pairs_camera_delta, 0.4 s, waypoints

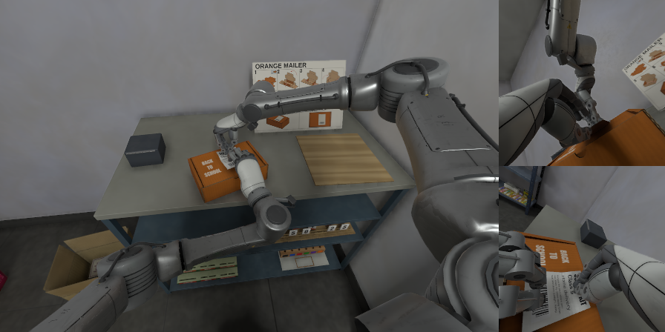R -79 -57 747, -1 72 69, -98 -16 15, 0, tips 18 47 133, 24 53 135, 6 50 133, -11 55 131. L -31 -12 670, -40 -21 89, 21 93 31, 20, tips 15 -31 134, 25 -68 136, 6 -67 135, -11 -68 132. Base. Head -19 43. Camera 1404, 0 -72 -69

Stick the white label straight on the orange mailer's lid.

R: position x=+2 y=+9 z=+11 rotation rx=-0.1 ry=+0.5 rz=-0.4 thumb thumb_x=+4 thumb_y=+31 thumb_z=-16 index index_x=-4 index_y=-18 index_z=-9 middle middle_x=+0 middle_y=-5 middle_z=-4 ring ring_x=+0 ring_y=-1 ring_z=+0 | L: position x=+1 y=+1 z=+1 rotation rx=-0.4 ry=+0.1 rz=-0.2 grip=-2 thumb thumb_x=+1 thumb_y=-2 thumb_z=+0 index index_x=+0 index_y=+0 index_z=+0 middle middle_x=+0 middle_y=+0 middle_z=+0 ring ring_x=+0 ring_y=+0 ring_z=+0 | base forward=+0 left=+0 turn_left=+0.0 | head pan=+0.1 tilt=+0.0
